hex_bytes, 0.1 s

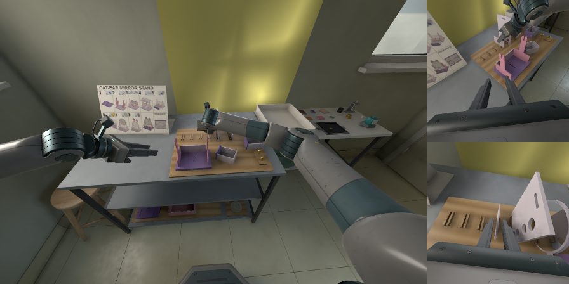R -24 523 676, -5 76 65, 100 0 8, 24. L -259 419 411, 42 68 60, 82 -1 -57, 40. Base. Head -3 42. Camera 590, 0 67 74, 100 0 0

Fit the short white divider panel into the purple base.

7EF80282B800800800CFB800800800800800800AFA800800800800800
